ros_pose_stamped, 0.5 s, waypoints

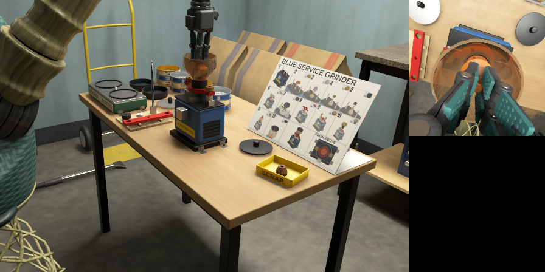R 741 -94 303, -1 0 -100, -16 -99 0, 8. Base. Camera -152 -1059 611, 63 66 -41, 73 -68 2
pose: {position: {x: 0.7412, y: -0.0939, z: 0.3032}, orientation: {x: 0.997, y: -0.079, z: -0.003, w: 0.001}}
gripper: {position: 0.0080}
base: {forward: 0.0000, left: 0.0000, turn_left: 0.000}

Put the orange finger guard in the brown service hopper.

pose: {position: {x: 0.7415, y: -0.0945, z: 0.2902}, orientation: {x: 0.997, y: -0.079, z: -0.003, w: 0.001}}
gripper: {position: 0.0066}
base: {forward: 0.0000, left: 0.0001, turn_left: 0.000}
